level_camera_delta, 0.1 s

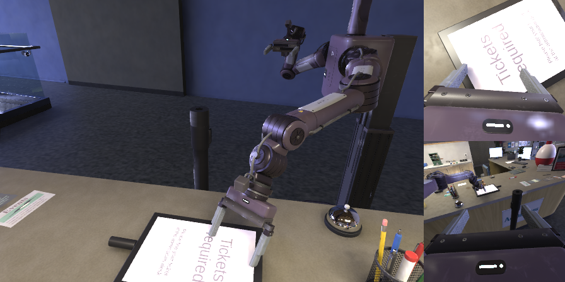R 296 127 1194, -51 24 -83, -85 -1 52, 110. L 45 461 427, -39 83 -39, -72 -1 69, 110. Camera 1363, 0 42 91, 100 1 0

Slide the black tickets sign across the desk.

R500500499 L501509510501500499500
